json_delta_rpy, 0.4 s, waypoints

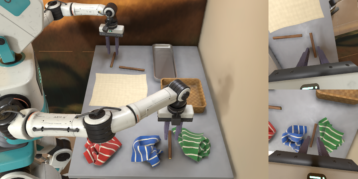R 605 -330 62, 0 0 -100, 94 -33 0, 32. L 539 329 57, -1 0 -100, -89 46 1, 36. Base. Camera 249 -898 938, 24 69 -68, 95 -32 0

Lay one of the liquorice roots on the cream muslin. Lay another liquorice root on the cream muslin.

{"right": {"position": {"x": -1.8, "y": -1.0, "z": -45.3}, "rotation": {"roll": 0.0, "pitch": -0.2, "yaw": -4.5}}, "left": {"position": {"x": -2.1, "y": -1.2, "z": -40.9}, "rotation": {"roll": 0.0, "pitch": -0.1, "yaw": 2.7}}}
